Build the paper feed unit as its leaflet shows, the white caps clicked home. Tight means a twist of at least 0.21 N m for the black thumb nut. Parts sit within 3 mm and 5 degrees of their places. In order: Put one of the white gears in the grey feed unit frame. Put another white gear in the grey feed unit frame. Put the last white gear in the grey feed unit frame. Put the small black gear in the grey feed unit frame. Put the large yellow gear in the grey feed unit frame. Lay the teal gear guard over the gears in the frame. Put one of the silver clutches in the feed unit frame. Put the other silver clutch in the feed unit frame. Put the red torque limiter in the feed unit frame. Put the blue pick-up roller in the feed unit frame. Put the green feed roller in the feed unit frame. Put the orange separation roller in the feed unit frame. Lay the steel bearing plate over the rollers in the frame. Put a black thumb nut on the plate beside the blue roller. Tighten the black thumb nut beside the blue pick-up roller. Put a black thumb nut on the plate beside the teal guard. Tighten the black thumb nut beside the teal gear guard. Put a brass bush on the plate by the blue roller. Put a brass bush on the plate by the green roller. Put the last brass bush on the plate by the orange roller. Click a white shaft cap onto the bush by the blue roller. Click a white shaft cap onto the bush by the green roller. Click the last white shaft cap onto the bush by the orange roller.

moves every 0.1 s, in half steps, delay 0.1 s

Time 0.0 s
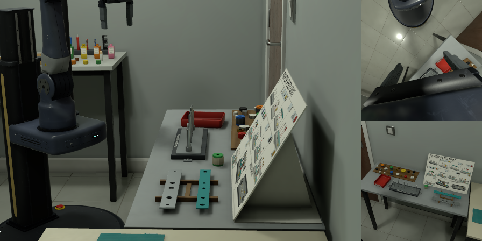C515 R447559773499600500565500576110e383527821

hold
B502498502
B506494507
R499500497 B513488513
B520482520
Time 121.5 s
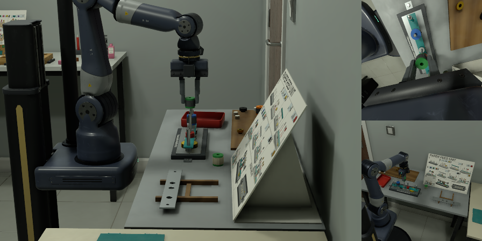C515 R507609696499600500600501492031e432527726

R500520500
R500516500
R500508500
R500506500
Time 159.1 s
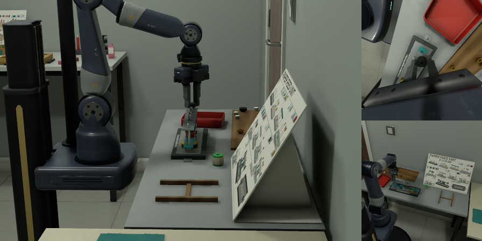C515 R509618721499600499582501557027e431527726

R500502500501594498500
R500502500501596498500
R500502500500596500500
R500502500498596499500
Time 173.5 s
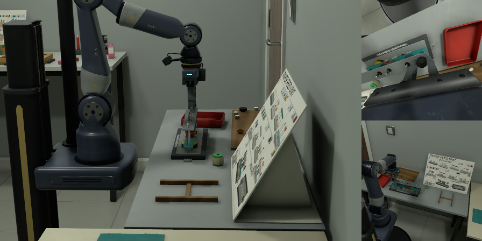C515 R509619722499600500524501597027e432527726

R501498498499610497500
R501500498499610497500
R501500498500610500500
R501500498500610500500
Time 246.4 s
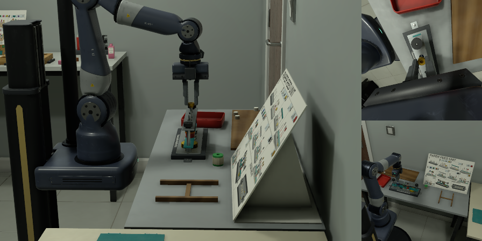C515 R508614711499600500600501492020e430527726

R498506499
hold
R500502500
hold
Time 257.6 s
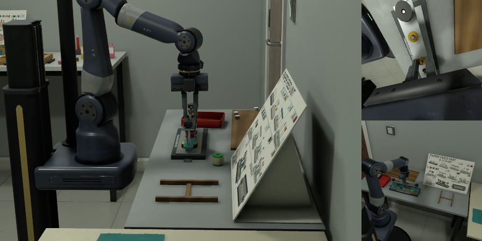C515 R507620696500600500600500492020e435527724

R500500500
hold
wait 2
R501500498500500500513
hold
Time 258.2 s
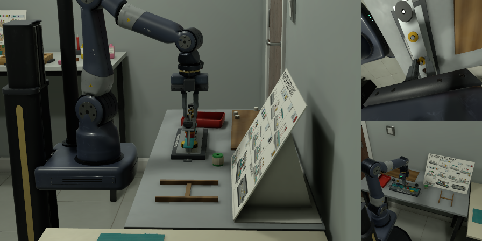C515 R507620696499600500600501492020e435527724

hold
hold
R497494501
R497484501
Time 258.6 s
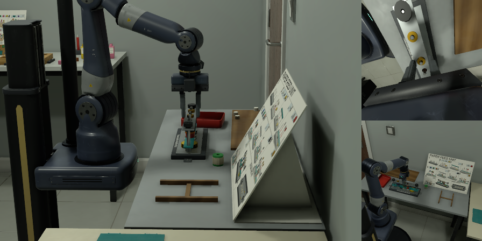C515 R507620696499600500600501492033e435527724

R505470503
R523456513
R550456526
R581480541
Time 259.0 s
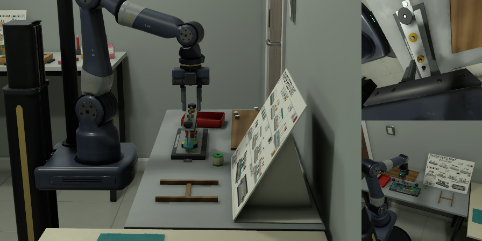C515 R509614697499600500600501492033e434527725

R602508552
R610526558
R612534559
R612538559
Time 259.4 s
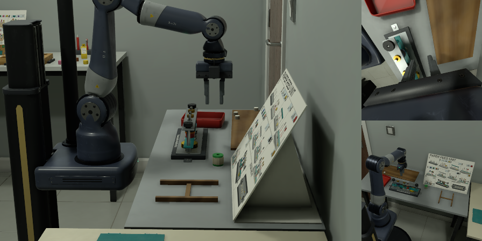C515 R529614708499600500600501492033e450529722

R609538557
R605536554
R600534551
R590532545
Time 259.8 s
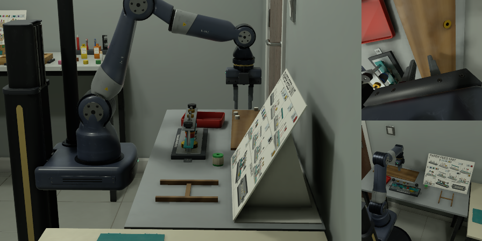C515 R552621720498600500600502492033e473537724

R576528538
R560520532
R546516525
R531510515
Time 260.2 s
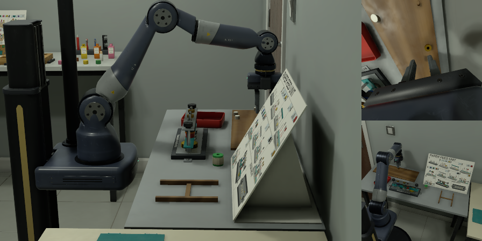C515 R569628729499600500600501492033e488547727

R519506508
hold
hold
hold
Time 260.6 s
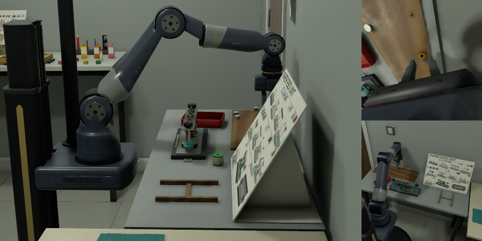C515 R574629732499600500600501492033e493550728

R498498499
hold
R498508499
R498522499
R498532499
R498534499
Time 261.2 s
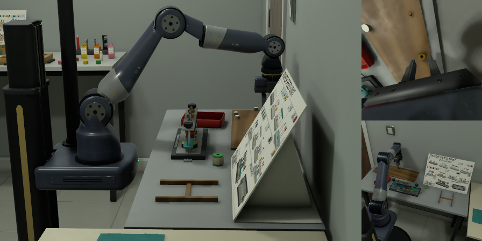C515 R574632732499600500600501492033e493551728

R498530499
R498520499
R498508499
hold
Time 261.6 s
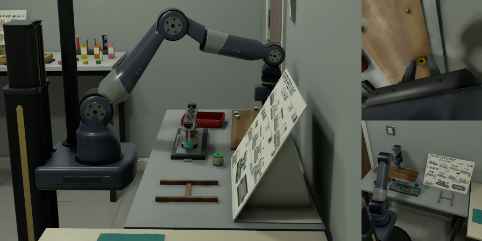C515 R574638732499600500600501492033e494552728

hold
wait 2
R497498501500500500467
hold
hold
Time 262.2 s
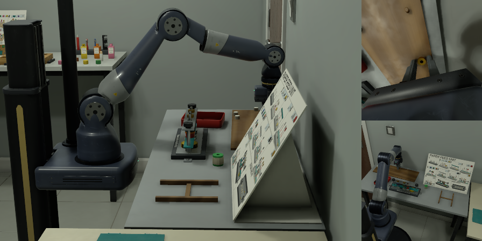C515 R574639732499600500600501492025e495552728

hold
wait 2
R498492499
R498476499
R493454496
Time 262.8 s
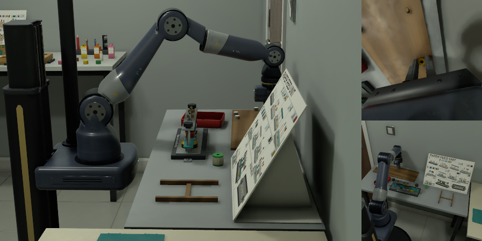C515 R574638732499600500600501492020e494552728

R482430488
R460420474
R424434452
R397454435
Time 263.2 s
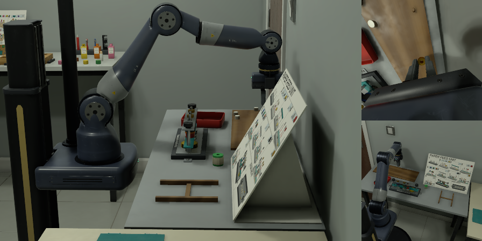C515 R570625729499600500600501492020e488546727

R387464428
R385470427
R383470426
R385470427
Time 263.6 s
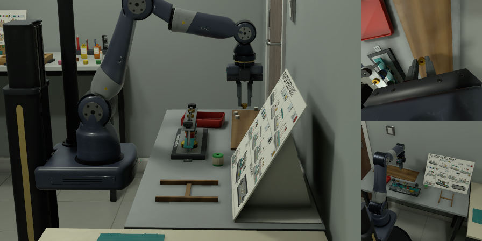C515 R547617714500600500600500492020e466534722

R385472427
R390478431
R401486435
R413492443
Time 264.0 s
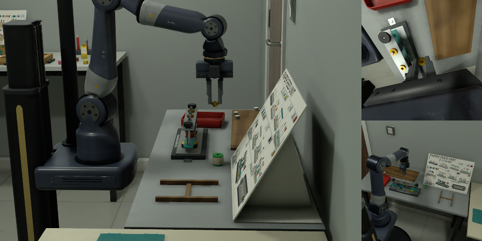C515 R523611699500600501600500492020e445528722

R430500454
R448506466
R468512479
R485514490
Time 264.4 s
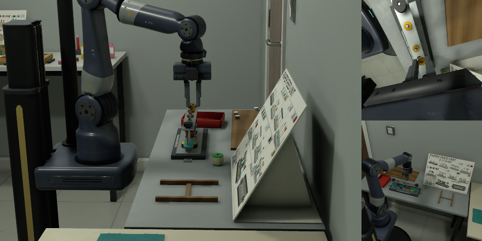C515 R508610689500600501600500492020e435527724

R496508495
hold
hold
hold
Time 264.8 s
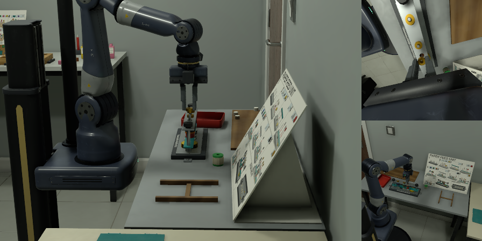C515 R506612688499600500600501492020e435527724

hold
hold
R500500500
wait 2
R500502500
R499504502
R501506503
R500506500
R500506500
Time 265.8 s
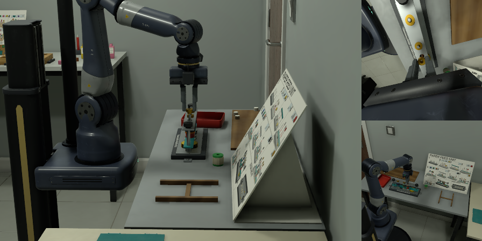C515 R506613688499600500600501492020e435527724

R500506500
R500506500
R500506500
hold
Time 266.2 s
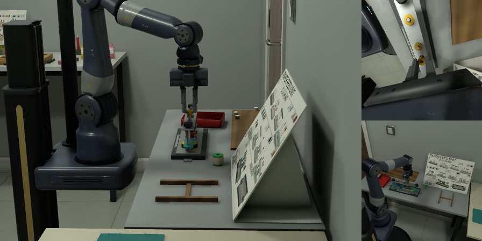C515 R506615688499600500600501492020e435527724

R500502500
R500502500
R500502500
hold
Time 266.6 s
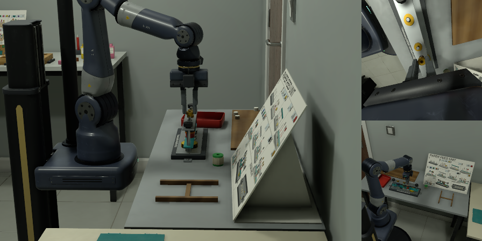C515 R506615688499600500600501492020e436527724

hold
hold
R498508499
R500516500
R500516500
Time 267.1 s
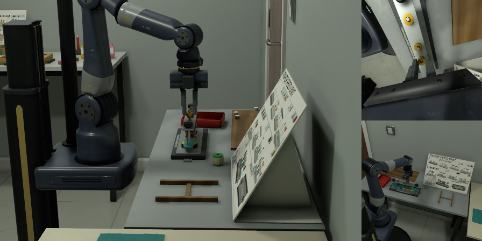C515 R506617688499600500600501492020e436527723

R500510500
R500506500
R500506500
R500506500
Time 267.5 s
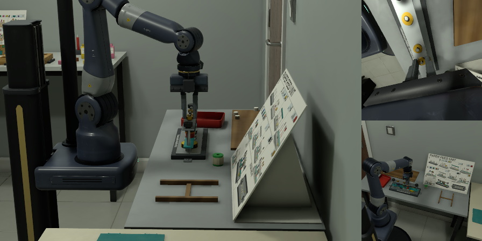C515 R506619688499600500600501492020e437527723

R500508500
R500508500
R500508500
hold
hold
R500500500
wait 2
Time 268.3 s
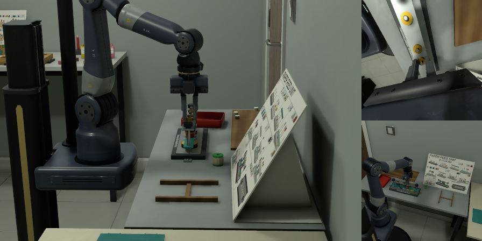C515 R506620688499600500600501492020e437527723

hold
R500500500500500500510
hold
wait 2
R500496500
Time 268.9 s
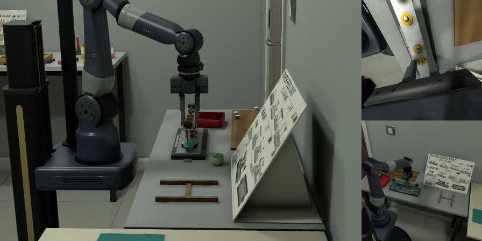C515 R506620688499600500600501492030e437527723

R498486499
R501472506
R516458527
R533456555
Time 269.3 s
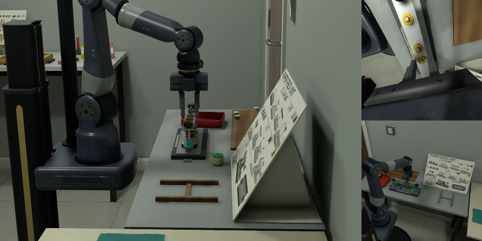C515 R506617688499600500600501492030e436527723

R551472586
R563494608
R571512618
R571524618
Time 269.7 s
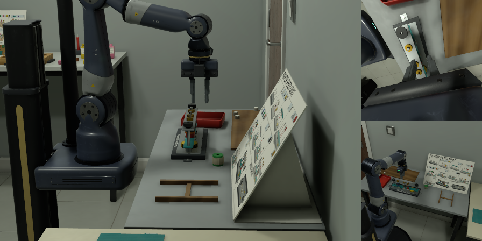C515 R516611705499600500600501492030e438527724

R569534614
R567540613
R567544613
R564542606
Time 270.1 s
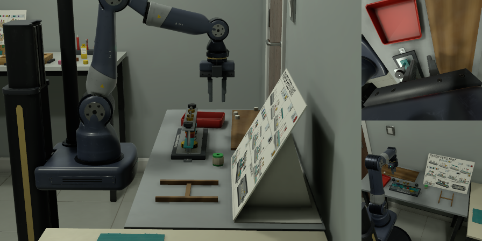C515 R531617731499600499600501492030e453529727

R560540599
R551534583
R542528568
R533522552
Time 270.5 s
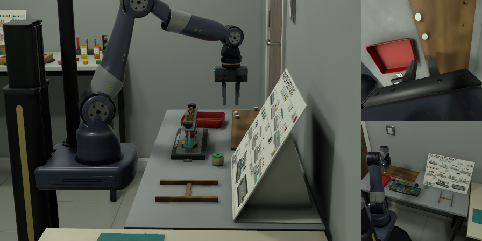C515 R544626752499600499600501492030e468535734

R522514536
R512508522501500498500
R505504510
hold
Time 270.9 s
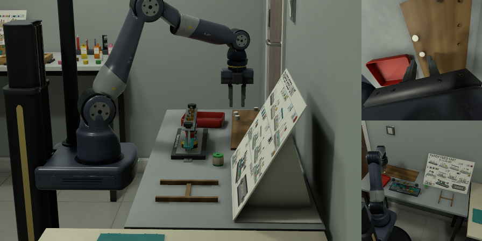C515 R549629761499600499600501492030e474538739

hold
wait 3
R498496496
hold
hold
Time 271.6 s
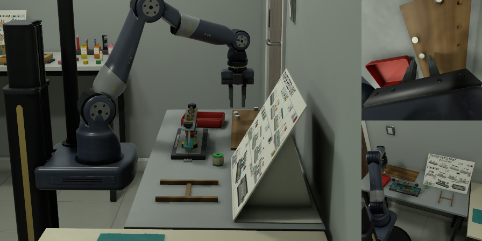C515 R549630761499600499600501492030e474539739

R498502499
R498514499
R498528499
R500536500
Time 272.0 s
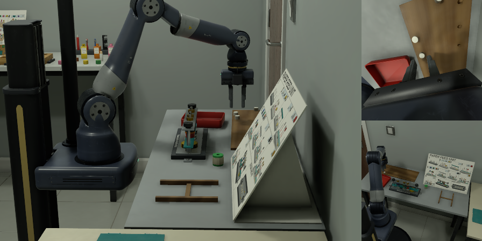C515 R549631761499600499600501492030e475539739

R498538499
R499532497
R499520497
hold
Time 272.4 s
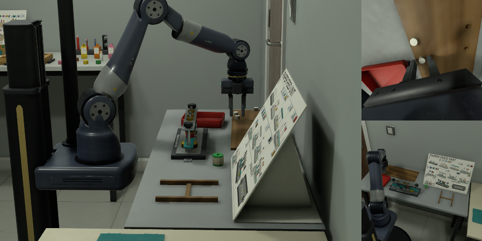C515 R549638761499600499600501492030e478540740

hold
hold
R498500499500500500470
hold
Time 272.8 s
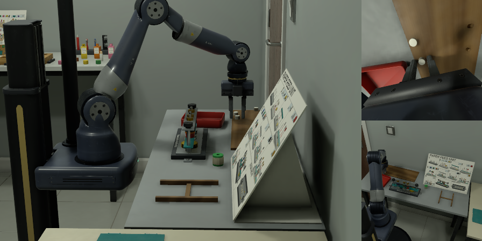C515 R549640761499600499600501492029e478541740

hold
hold
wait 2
R498488499
R498470499
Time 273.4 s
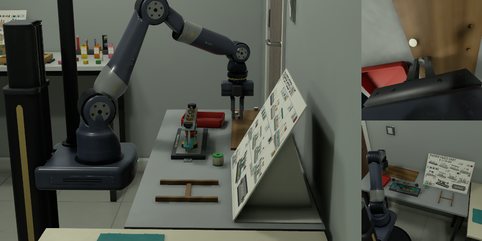C515 R549640761499600499600501492016e478541740

R494446494
R485424483
R465418458
R440430427
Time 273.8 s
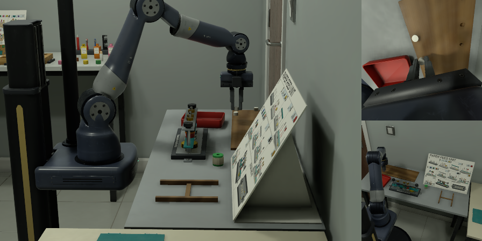C515 R548629760499600499600501492016e473538738

R421444408
R415452399
R415460399
R415466399
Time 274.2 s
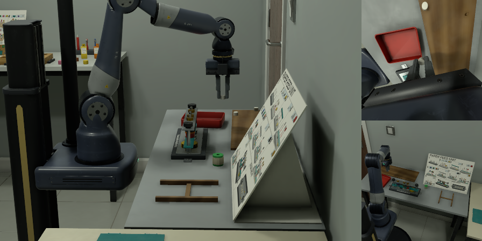C515 R533616742500600500600500492016e454530729

R418476403
R427488411
R438498423
R449502438
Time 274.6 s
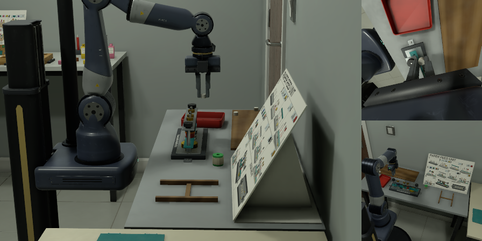C515 R516611721500600500600500492016e436527726

R462506456
R477512473
R490510486
R497504493
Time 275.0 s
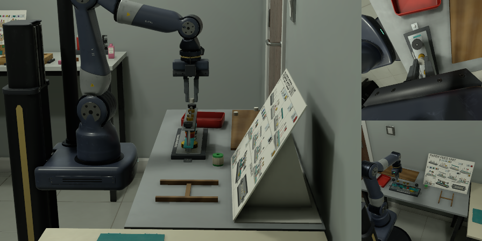C515 R508612712499600500600501492016e429527726

hold
R500500500
hold
hold
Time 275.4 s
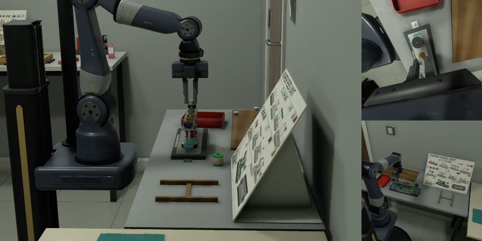C515 R508613711499600500600501492016e429527726

hold
R503500499
hold
R500500500
hold
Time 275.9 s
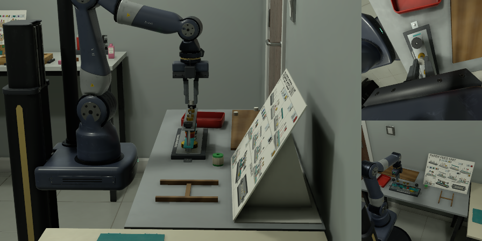C515 R508613711499600500600501492016e430527726

hold
R500502500
R500506500
R500512500
R501510498
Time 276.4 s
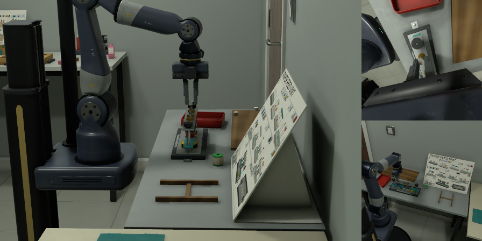C515 R508614711499600500600501492016e430527726

R498508499
R498506499
R500506500
R500506500
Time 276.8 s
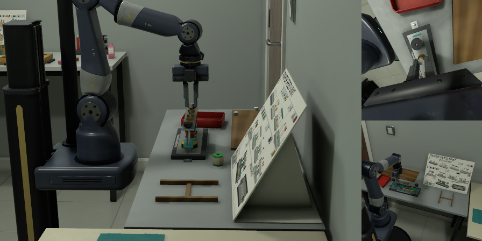C515 R508616711499600500600501492016e430527726

R498506499
R498504499
R500504500
hold
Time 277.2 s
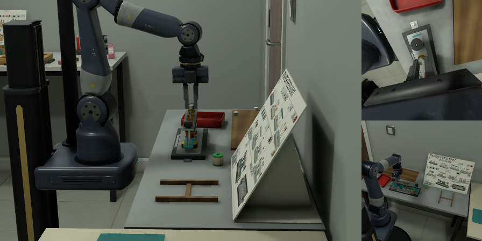C515 R508617711499600500600501492016e431527726

hold
R501502498
R501504498
R500508500
hold
R498508499
R500508500
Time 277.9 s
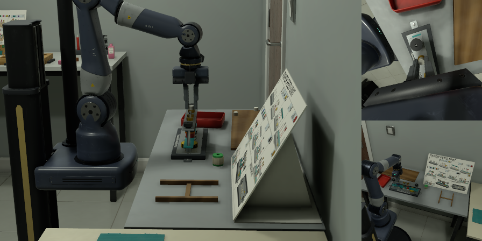C515 R508617711499600500600501492016e431527726

hold
hold
hold
hold
R500504500
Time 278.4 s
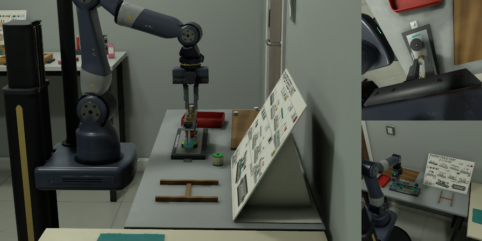C515 R508617711499600500600501492016e431527726

R500498500
hold
hold
R500496500500500500513
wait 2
R498500499
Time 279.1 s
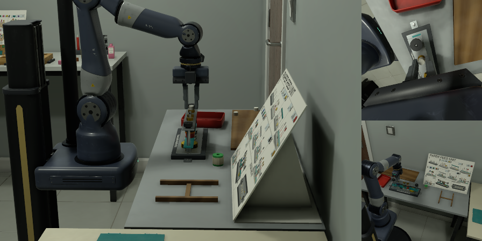C515 R508617711499600500600501492025e431527726

R500498500
R502484504
R508470513
R526470541
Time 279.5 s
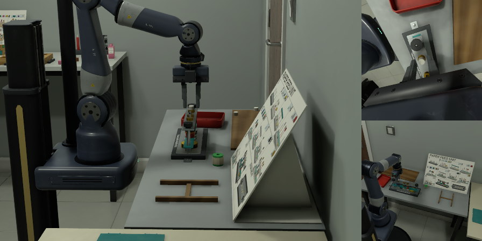C515 R508615712499600500600501492029e431527726

R547478571
R565494595
R571510606
R575528611
